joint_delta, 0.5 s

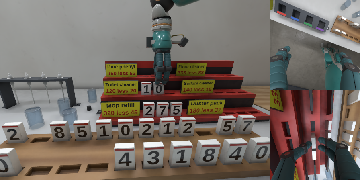R joints 103 62 -90 81 -74 82 55, 540 -255 124, -4 0 -100, -96 29 4, 16, tips 0 -17 146, 12 16 147, -12 16 147. L joints 135 96 -100 115 -61 96 -45, 361 320 295, 0 0 -100, 0 -100 0, 126, tips 0 75 145, 12 -74 147, -12 -74 147. Torso joints 471. Base. Head -21 18. Camera 195 -34 216, 89 -34 -31, -36 -93 0

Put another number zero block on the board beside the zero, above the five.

R550483514648511501675509t500496500i500504500m500505500 L501500500500500501500500 B500500500
